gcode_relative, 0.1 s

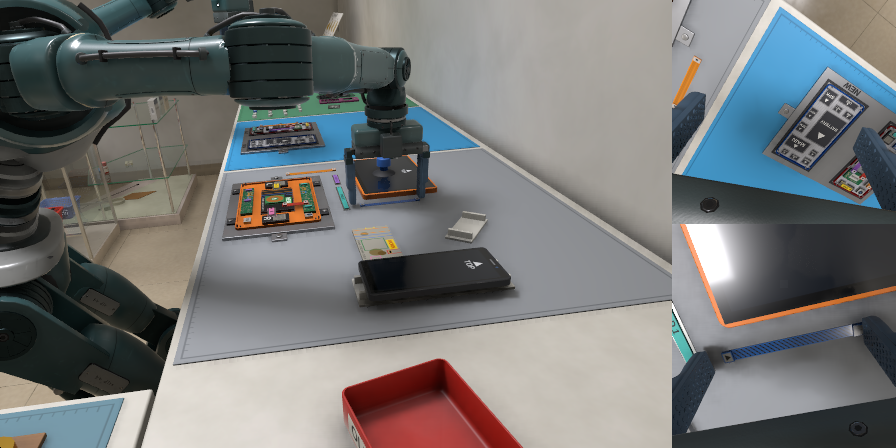R 521 -276 870, 0 1 -100, 94 -35 -1, 110. L 402 111 1078, 0 0 -100, 0 100 0, 110. Base. Camera 98 -934 1179, 40 82 -42, 89 -46 -6

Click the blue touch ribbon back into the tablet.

T1 G91 G1 X-0.1 Y0.1 Z-1.7
